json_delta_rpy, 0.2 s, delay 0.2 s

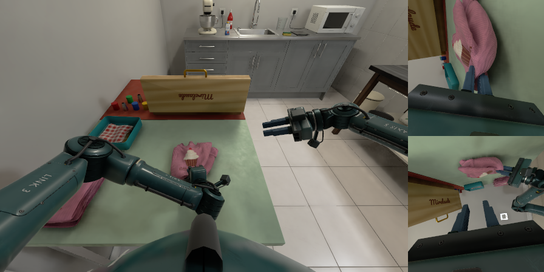R 524 -216 996, 19 89 -40, -98 19 -4, 30. L 448 51 843, 78 31 -54, -57 0 -82, 8. Base. Head 0 43. Camera 112 0 1348, 73 0 -68, 0 -100 0

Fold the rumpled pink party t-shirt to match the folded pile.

{"left": {"position": {"x": -1.5, "y": -0.3, "z": -0.4}, "grip": 0.14}}
